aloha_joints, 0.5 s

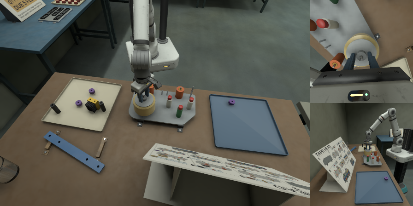R joints 14 19 117 0 44 -53, 496 -111 132, 0 0 -100, 63 -78 0, 37. Torso joints 585. Base. Camera 980 -186 721, -59 16 -79, 24 97 2
[0.249, 0.333, 2.041, -0.002, 0.770, -0.925, 0.34, 0.585, 0.000, 0.000, 0.000]

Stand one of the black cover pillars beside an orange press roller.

[0.347, 0.267, 1.988, -0.001, 0.888, -1.024, 0.37, 0.584, 0.000, 0.000, 0.000]
